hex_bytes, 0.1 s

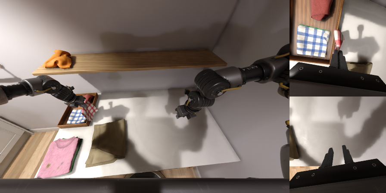R 214 502 298, -6 98 20, 97 1 26, 29. L -459 596 438, 9 97 24, 99 -12 8, 3. Base. Head 0 48. Camera 1524, 0 74 67, 100 0 0

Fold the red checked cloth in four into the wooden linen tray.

800800800800800800BCB8027AA80B7DC80B800F7D800800800800800
